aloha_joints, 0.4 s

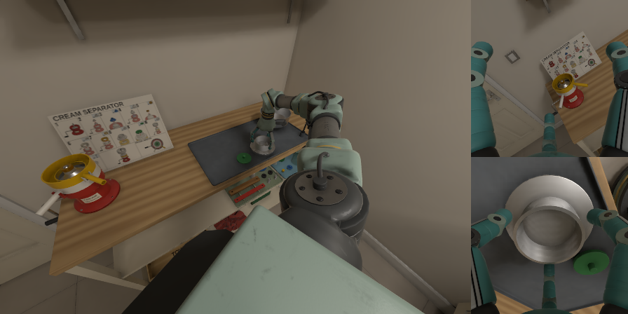R joints 71 80 -88 60 -110 88 39, 369 -696 62, 0 0 -100, -8 100 0, 103, tips 0 -60 147, 51 30 147, -52 29 147. L joints 65 59 -15 143 -133 79 -68, 440 184 519, 80 -60 -9, -60 -80 3, 142, tips 0 82 147, 71 -41 147, -71 -41 147. Torso joints 379. Base. Head -52 45. Camera 74 -66 616, 43 -55 -71, -79 -62 0
[1.132, 1.038, -0.255, 2.502, -2.315, 1.376, -1.191, 1.00, 0.000, 0.082, 0.147, 0.071, -0.041, 0.147, -0.071, -0.041, 0.147, 1.240, 1.403, -1.540, 1.054, -1.918, 1.528, 0.681, 0.73, 0.000, -0.060, 0.147, 0.051, 0.030, 0.147, -0.052, 0.029, 0.147, 0.379, 0.000, 0.000, 0.000, -0.906, 0.787]

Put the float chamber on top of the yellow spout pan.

[1.132, 1.038, -0.255, 2.502, -2.315, 1.376, -1.191, 1.00, 0.000, 0.082, 0.147, 0.071, -0.041, 0.147, -0.071, -0.041, 0.147, 1.222, 1.395, -1.541, 1.043, -1.900, 1.504, 0.685, 0.73, 0.000, -0.060, 0.147, 0.052, 0.030, 0.147, -0.052, 0.030, 0.147, 0.379, 0.000, 0.000, 0.000, -0.905, 0.787]
